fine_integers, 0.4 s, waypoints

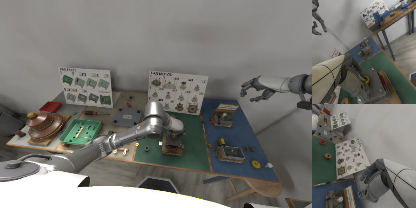R 542 -388 328, 26 -8 -96, 71 69 14, 24, tips 15 30 134, 25 70 135, 7 71 135, -11 44 71. L 386 -60 131, 0 0 -100, -15 99 0, 11, tips 16 -31 122, 18 -68 123, 7 -47 76, -11 -44 67. Base. Head 7 49. Camera 132 8 682, 65 9 -75, 13 -99 0
54188,-38776,32796,11437,26258,518,2406,1520,3026,13435,2543,7041,13507,672,7063,13520,-1065,4361,7084,38649,-5990,13098,-2327,31326,11,1068,1649,-3090,12169,1808,-6841,12329,657,-4715,7551,-1064,-4387,6701,0,0,0,1290,8498

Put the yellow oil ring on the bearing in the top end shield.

54165,-38775,32809,11436,26259,503,2457,1505,3001,13424,2542,6996,13508,674,7053,13460,-1067,4363,7050,38634,-5945,13529,-2327,31326,6,0,1647,-3435,12130,1825,-6517,12230,657,-4715,7251,-1063,-4486,6361,-9,-1,-1,1286,8498
